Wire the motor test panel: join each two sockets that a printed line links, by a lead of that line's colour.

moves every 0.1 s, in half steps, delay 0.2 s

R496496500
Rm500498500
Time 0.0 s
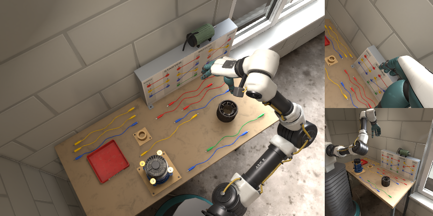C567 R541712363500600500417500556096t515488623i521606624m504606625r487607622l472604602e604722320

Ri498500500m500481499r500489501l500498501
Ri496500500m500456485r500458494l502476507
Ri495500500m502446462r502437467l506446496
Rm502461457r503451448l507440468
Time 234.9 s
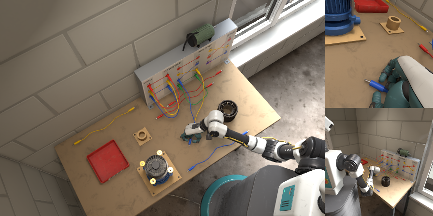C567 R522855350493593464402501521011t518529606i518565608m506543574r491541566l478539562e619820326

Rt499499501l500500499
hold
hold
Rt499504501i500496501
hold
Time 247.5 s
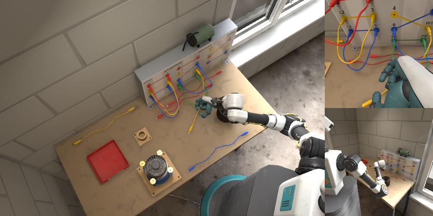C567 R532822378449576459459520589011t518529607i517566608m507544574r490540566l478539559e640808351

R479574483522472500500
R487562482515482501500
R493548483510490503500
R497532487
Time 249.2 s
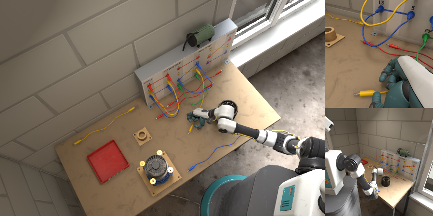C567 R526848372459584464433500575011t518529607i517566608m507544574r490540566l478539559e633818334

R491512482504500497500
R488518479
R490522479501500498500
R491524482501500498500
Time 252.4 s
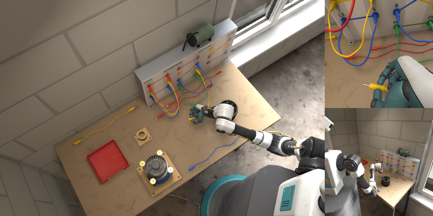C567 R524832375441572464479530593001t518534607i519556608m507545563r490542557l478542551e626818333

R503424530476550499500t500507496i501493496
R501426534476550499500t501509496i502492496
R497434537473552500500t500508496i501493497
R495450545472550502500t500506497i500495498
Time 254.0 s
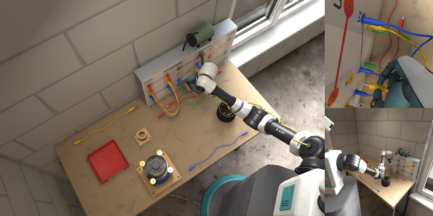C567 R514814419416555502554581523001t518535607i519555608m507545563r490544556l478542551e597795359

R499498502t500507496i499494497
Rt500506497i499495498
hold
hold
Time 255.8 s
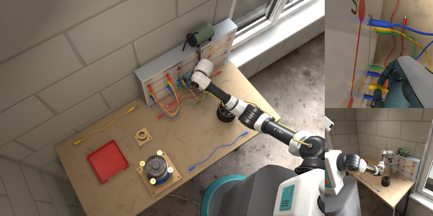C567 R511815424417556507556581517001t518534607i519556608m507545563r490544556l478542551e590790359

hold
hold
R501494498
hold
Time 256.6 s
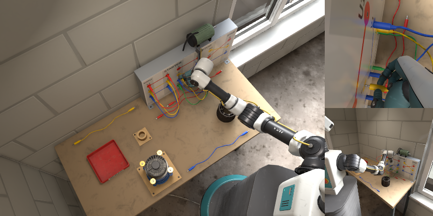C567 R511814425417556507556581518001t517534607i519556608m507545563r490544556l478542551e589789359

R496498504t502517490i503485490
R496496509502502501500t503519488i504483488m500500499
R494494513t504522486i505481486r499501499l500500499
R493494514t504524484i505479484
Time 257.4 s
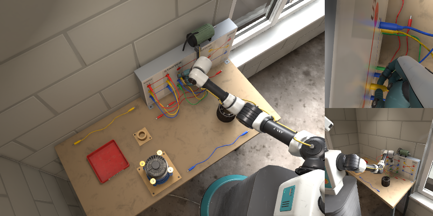C567 R509814428417555508556581517000t516536606i519556608m507545563r490543556l478542551e587786360

R496496507t507528479i507473478
R501498503
R502498501
hold
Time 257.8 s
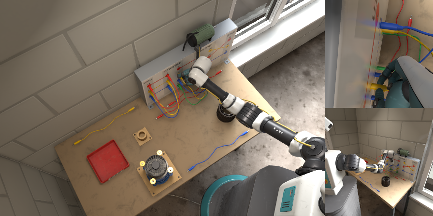C567 R509814428417555508555581517000t515536606i518556608m507545563r490543556l478542551e586786360

R502498501
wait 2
Rt506526481i506476480m500500501r500500501l500500501
R503498499t504515491i503487490m500499505r500500503l501499503
R504498497t503499499i500503498m500498508r501496506l501498507
Rt502492501i499510499m500500506r500497508l500499504
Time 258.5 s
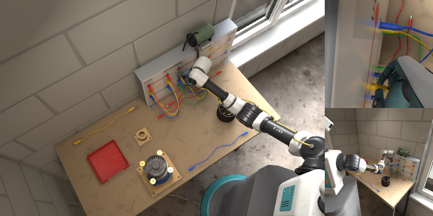C567 R509814428417555508555581518000t515536606i518556608m507545563r490543556l478542551e587787360

R504498497t502491502i498511500m499501504
Rt502492502m499500505r500501503l500500502
Rt501498499i500502500r500500502
Rt500501498i500499500m500500502
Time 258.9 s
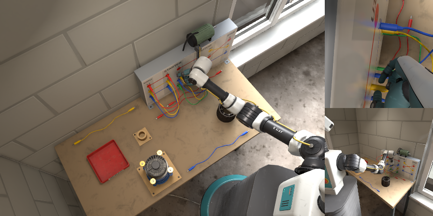C567 R509815428417555508555581518010t517529607i518564607m506544571r490540564l478540556e587787360

Rl500500501
hold
Rl501500501
R500498496
hold
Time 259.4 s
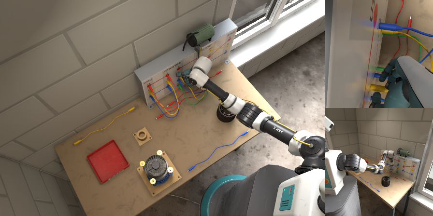C567 R510815428417555508555581518012t518528606i517566608m506543574r490540566l478540558e588787359

Rl500499501
R502496496m500500501
hold
R502496496
R505494494
R509492491
R520486488
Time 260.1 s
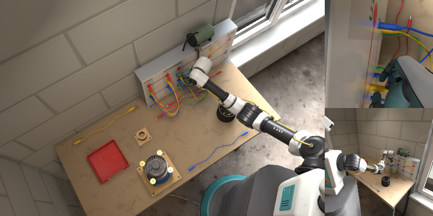C567 R510815428417555508555581517012t518528606i517566608m506543574r490540566l479539560e588787359

R531480482
R544476475
R551470465502498501500
R554464455504494500500
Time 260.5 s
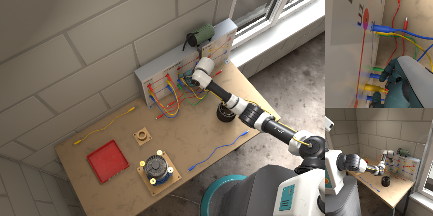C567 R513813425417555508556581517012t518528606i517566608m506543574r490540566l479539560e592790360

R553458448509488500500
R551458452514478498500
R547464463516468495500
R542472483518460491500
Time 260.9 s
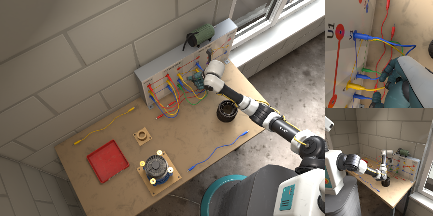C567 R524807418417555507555581522012t518528606i517566608m506543574r490540566l479539560e607795363

R539480502519452489500
R537486516520448488500
R538492523519448485500
R538500528519448485500
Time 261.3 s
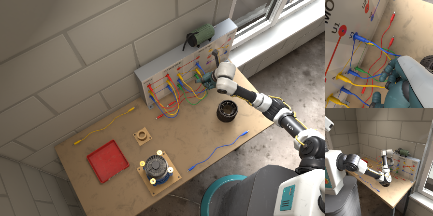C567 R533802413420559493550573546012t518528606i517566608m506543574r490540566l479539560e621792369

R539508533521448486500
R539516538520448488500
R541524543518448487500
R540530545518448487500
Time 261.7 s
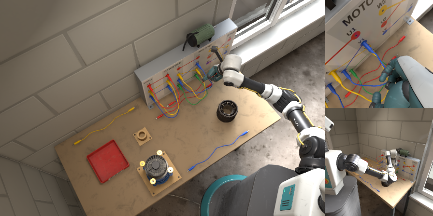C567 R541802419432569474535561571012t518528606i517566608m506543574r490540566l479539560e631784375

R541534543520448488500
R538540539523450489500
R535548533527452496500
R533558528529452501500
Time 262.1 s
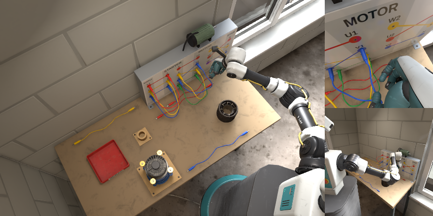C567 R550809428451578461510549587012t518528606i517566608m506543574r490540566l479539560e637778378

R531566522533454505500
R529572519534456508500
R527574518533456510500
R521574515530460511500
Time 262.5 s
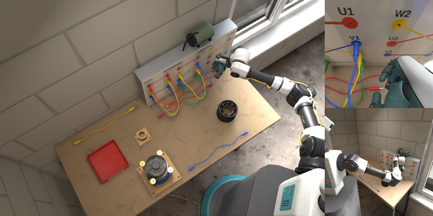C567 R557822434465586464479530593012t518528606i517566608m506543574r490540566l479539560e644776377

R515572510528466512500
R505566503520476510500
R498554499513486509500
R493540496508494506500
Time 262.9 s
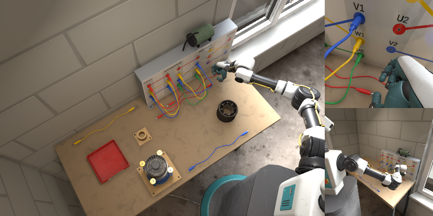C567 R562838438467590473452509587012t518528606i517566608m506543574r490540566l479539560e649780374

R494526495505498503500
R494512495
hold
R499498497
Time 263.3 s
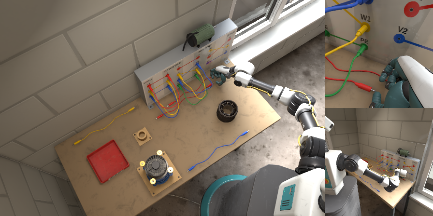C567 R561847438465591477446501584012t518528606i517566608m506543574r490540566l479539560e646787371

hold
hold
R496500494
R491504491
R484510487
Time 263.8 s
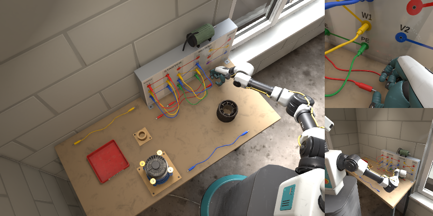C567 R561848438465591477446500584012t518528606i517566608m506543574r490540566l479539560e645788370

R479516487
R479522487502502501500
R486524488
R491518491
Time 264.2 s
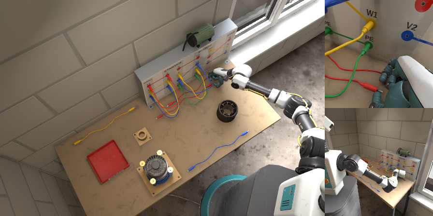C567 R558851437465591477446500584012t518528606i517566608m506543574r490540566l479539560e642791368

R497510496500500500500
R499502497
hold
hold
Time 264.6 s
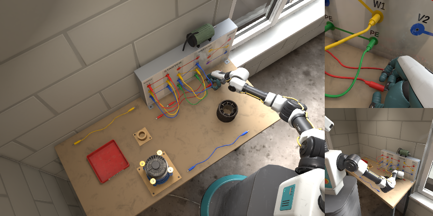C567 R556855436464591478446500584012t518528606i517566607m506543574r490540566l479539560e639795366

Rt500505500i501495500
hold
Ri500495500
Ri500495500
hold
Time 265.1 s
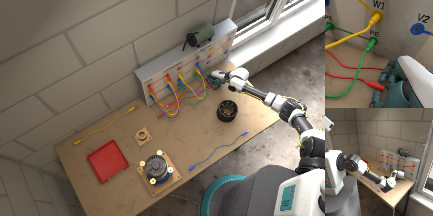C567 R556855436464591478446500584007t518531606i518563607m506543574r490540566l479539560e639795366

Rt499502500i500496500
Rt499503500i500496500
Rt499500500i500500501
Rt500502498i501497498m500500499r500500499l500500499
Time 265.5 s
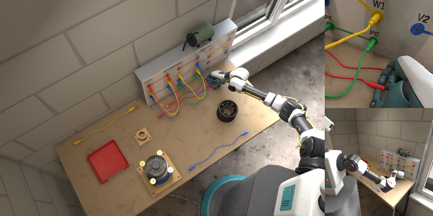C567 R556855436464591478446500584003t518533606i518558607m506543574r490540566l479539560e639795366

Rt501507496i502493495m500500497r500500497l501500497
Rt501510495i502490494
Rt501505498i501494497m500500497r500500497l501501497
R499492497t500503499i500496499m500500497r500500497l501501497
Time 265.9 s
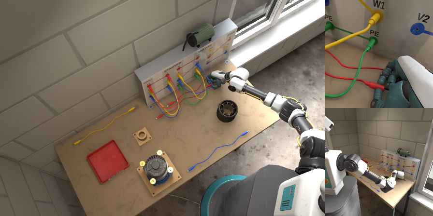C567 R556855436464591478446500584000t518535605i519557607m506543573r490540565l479539559e639795366

R499486497m500500497r500500497
R504474496500502500500t500504499m500500497r500500497l500500498
R512466490497508496500i500495498m500500497r500500497l500500498
R527466482496518491500
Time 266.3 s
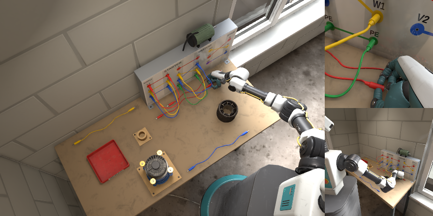C567 R556855436464591478446500584000t518535605i519557607m506544569r490540561l479540555e639794366

R543476472494530486500t501505498i501495498m500500497r500501498l500501498
R556486463491540482500t501507497i501494497m500500497
R563494460490546479500t501508497i501493496m500501498
R565498459491552482500t501509496i502491495m500501498r500501499l500501499
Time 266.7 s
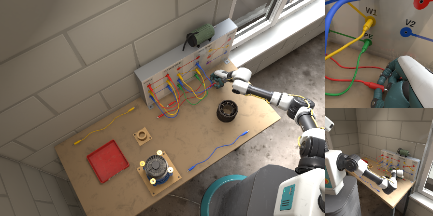C567 R561849433467592479457505590000t518535606i519556608m506544566r490540558l479540552e649790368

R567500460494556486500t501510496i502490495m500501499
R566500462496556489500t501511495i502489494r499501499
R563498464501558494500t501511494r499501499
R562498466504558497500i502489493r500502499
